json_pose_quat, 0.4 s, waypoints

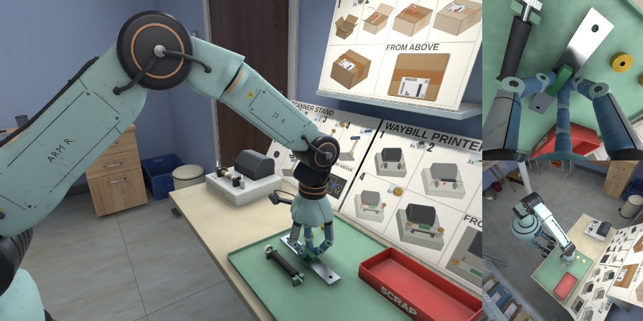R 503 -181 32, 0 0 -100, 98 -21 0, 8, tips 0 -19 146, 3 6 145, -8 6 144. Base. Camera 32 -499 488, 60 70 -37, 75 -67 -5
{"arm": {"position": [0.503, -0.181, 0.032], "rotation": [0.001, -0.778, -0.628, 0.002], "gripper": 0.008, "thumb": [0.000, -0.019, 0.146], "index": [0.003, 0.006, 0.145], "middle": [-0.008, 0.006, 0.144]}, "base": [0.000, 0.000, 0.000]}

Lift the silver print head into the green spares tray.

{"arm": {"position": [0.504, -0.181, 0.034], "gripper": 0.012, "thumb": [0.000, -0.022, 0.147], "index": [0.006, 0.008, 0.146], "middle": [-0.011, 0.008, 0.144]}}
